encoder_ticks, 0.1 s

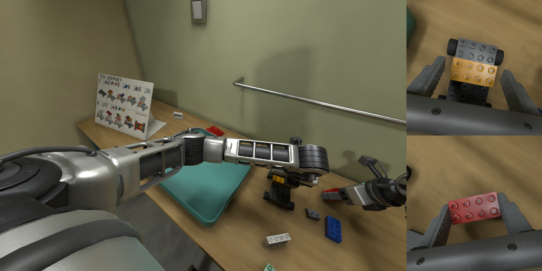R joints 38 15 -16 73 -141 84 -35, 587 -174 781, 32 35 -88, 73 -68 0, 62. L joints 64 7 -77 82 -144 89 78, 525 -13 815, 45 6 -89, 14 -99 0, 78. Torso joints 360. Base. Head 35 38. Camera 111 49 1245, 64 45 -62, 57 -82 0
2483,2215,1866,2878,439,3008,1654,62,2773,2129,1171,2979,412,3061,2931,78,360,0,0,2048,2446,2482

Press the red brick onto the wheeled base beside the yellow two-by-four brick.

2504,2216,1861,2927,433,3056,1715,53,2802,2152,1197,3026,444,3105,2923,78,360,0,0,2048,2446,2482
